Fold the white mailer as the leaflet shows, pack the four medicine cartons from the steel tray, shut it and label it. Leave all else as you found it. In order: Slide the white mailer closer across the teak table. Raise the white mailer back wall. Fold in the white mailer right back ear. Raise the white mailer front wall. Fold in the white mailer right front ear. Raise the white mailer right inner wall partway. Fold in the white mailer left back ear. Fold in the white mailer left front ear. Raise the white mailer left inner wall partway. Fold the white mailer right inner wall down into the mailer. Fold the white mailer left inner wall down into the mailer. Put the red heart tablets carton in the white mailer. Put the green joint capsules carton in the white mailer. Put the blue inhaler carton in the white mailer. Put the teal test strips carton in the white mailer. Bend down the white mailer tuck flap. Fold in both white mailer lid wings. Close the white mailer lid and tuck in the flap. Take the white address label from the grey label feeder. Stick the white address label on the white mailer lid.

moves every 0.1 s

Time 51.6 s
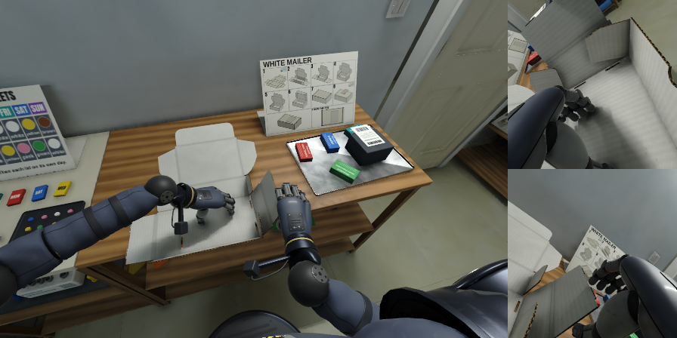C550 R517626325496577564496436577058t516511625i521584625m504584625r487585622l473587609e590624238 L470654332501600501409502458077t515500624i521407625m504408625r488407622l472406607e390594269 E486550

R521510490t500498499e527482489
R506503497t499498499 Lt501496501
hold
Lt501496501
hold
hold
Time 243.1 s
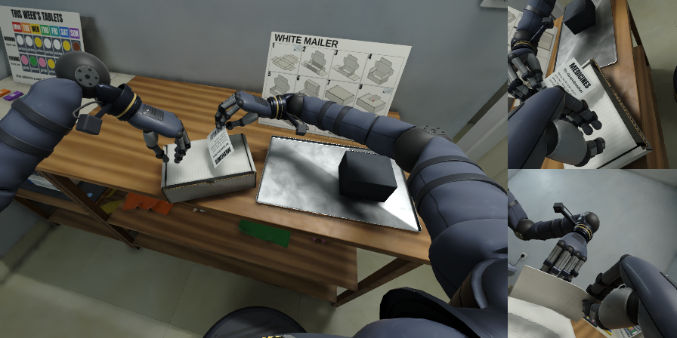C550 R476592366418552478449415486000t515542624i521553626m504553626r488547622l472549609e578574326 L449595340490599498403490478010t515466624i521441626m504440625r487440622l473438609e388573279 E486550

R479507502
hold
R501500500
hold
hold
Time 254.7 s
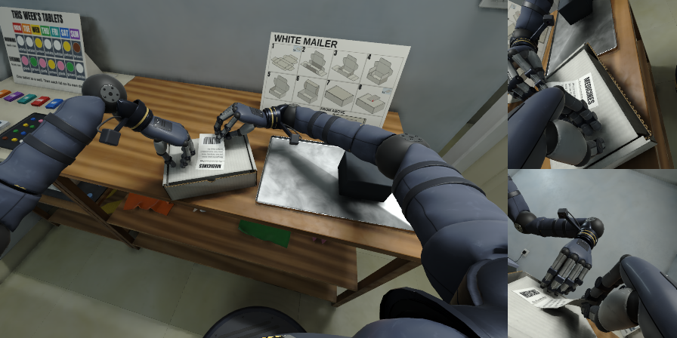C550 R475601368418552479449415486000t515539624i522548625m505552625r488547622l473549609e574579326 L448608347491600498402491480009t515466624i521442625m504442625r487440622l473438609e391579281 E486550

R499501500 Li500497502m500497502
hold
R499498499
R498493496 Li501496501m500497501
R498489495
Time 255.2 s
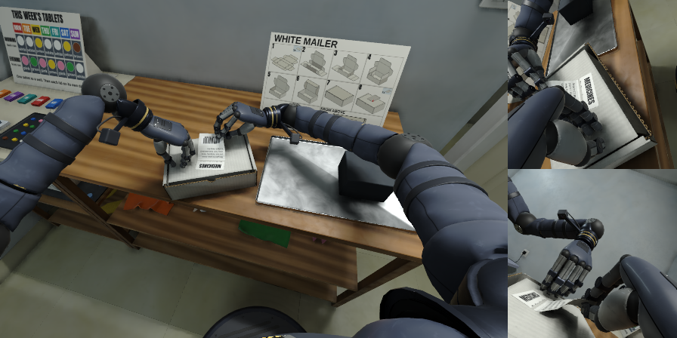C550 R475600367418553479449415486000t515539624i522548625m505552625r488547622l473549609e575579326 L448607347491600498402491480009t515466624i521443626m504441625r487440622l473438609e391578281 E486550

R499486495 Li501495501
R500485496
R500486498
R500486500 Li500495501
R501486502
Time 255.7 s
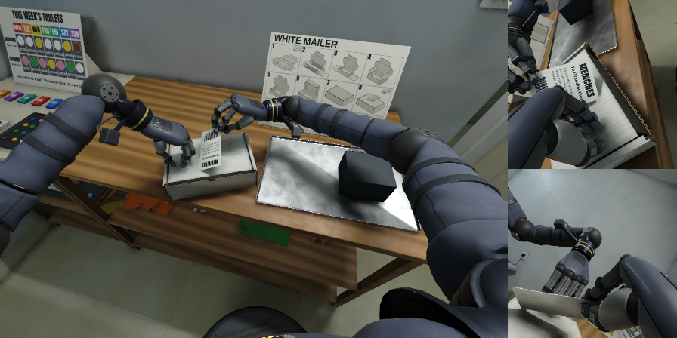C550 R475592365418553479449415487000t515539624i522548625m505552625r488547622l473549609e579575326 L448607347491600498402491480010t515466624i521442625m504441625r487440622l473438609e391578281 E486550

R501489502t504516494m500497499
hold
Li500495501
hold
hold
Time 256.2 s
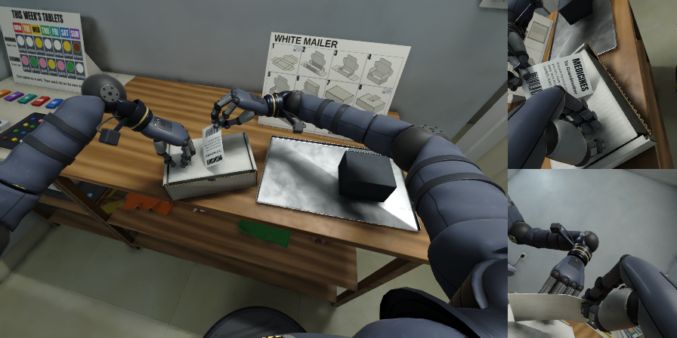C550 R476589365418553479449415486000t516539624i522548625m504552625r488547622l473549609e579574326 L448608347491600498402491480010t515466624i521441625m504440625r487440622l473438609e391578281 E486550

R497497502497499499500 Li501494501m499498502
R495495504495497499500
R492498505493495498500
R490503505491494497500
R490506505490494497500 Lm500497502
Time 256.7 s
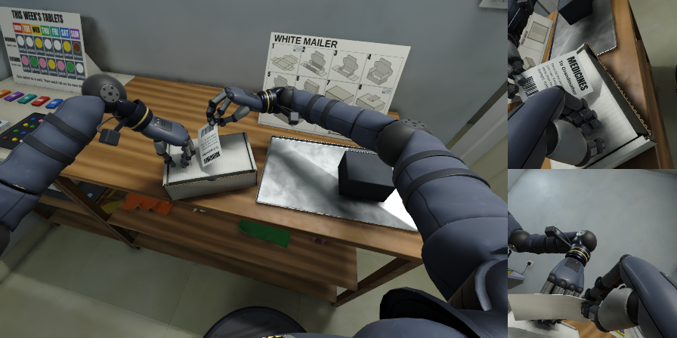C550 R472589366422552466447415493000t516539624i522548625m504552625r488547622l473549609e572573329 L448608347491600498402491481011t515466624i521440625m504441625r487440622l473438609e391579281 E486550

R492507505490495497500 Li500496502
R494508504492496498500
R495508503494497498500 Li500497502
R497506502
hold
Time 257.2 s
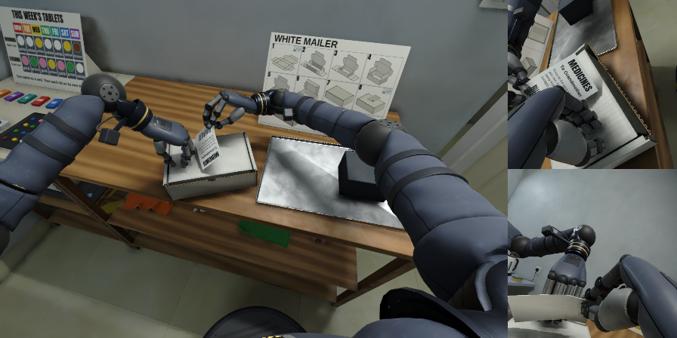C550 R470592367426550456444417499000t516539624i522548625m504552625r488547622l473549609e562574330 L448607347491600498402491480011t515466624i521440626m504441626r487440622l473438609e391578281 E486550

Li499497500
R500501502
hold
Li500498501m501497501
R500501500 L499506500
R500504501
